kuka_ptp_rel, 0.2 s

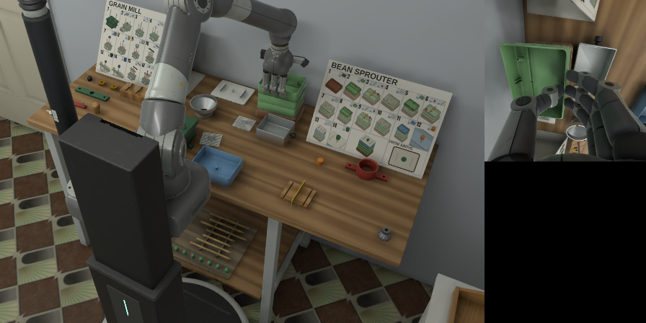R joints -22 50 -37 84 20 62 130, 720 -20 160, 10 2 -99, -99 -13 -10, 0, tips 0 -13 175, 30 9 177, 0 8 177, -30 8 178. Torso joints 817. Base. Camera -669 -621 1282, 63 33 -70, 48 -87 2

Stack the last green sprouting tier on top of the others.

PTP_REL {A1 0.00, A2 0.28, A3 0.14, A4 0.18, A5 0.39, A6 -0.50, A7 0.02}
GRIP(0.4)
